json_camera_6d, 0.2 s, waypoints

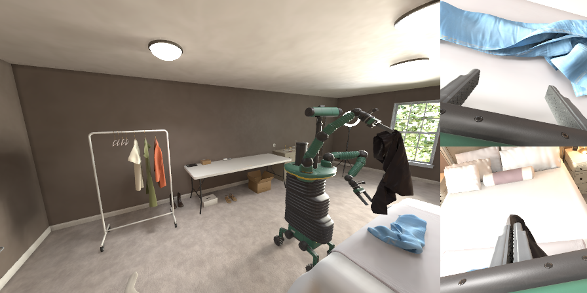R 1283 -116 1102, 46 67 -58, -83 10 -55, 4. L 1456 548 1435, 33 80 -51, -89 8 -44, 109. Base. Camera 916, -2 -99 -17
{"right": {"position": [1.283, -0.116, 1.102], "rotation": [0.308, -0.736, -0.603, -0.832, 0.098, -0.546], "gripper": 0.004}, "left": {"position": [1.456, 0.548, 1.435], "rotation": [0.312, -0.599, -0.738, -0.893, 0.082, -0.443], "gripper": 0.109}, "base": [0.000, 0.000, 0.000]}

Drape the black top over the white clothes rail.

{"right": {"position": [1.277, -0.117, 1.099], "rotation": [0.304, -0.738, -0.602, -0.831, 0.103, -0.546], "gripper": 0.004}, "left": {"position": [1.453, 0.547, 1.433], "rotation": [0.309, -0.599, -0.739, -0.893, 0.086, -0.443], "gripper": 0.109}, "base": [-0.003, -0.029, -0.038]}
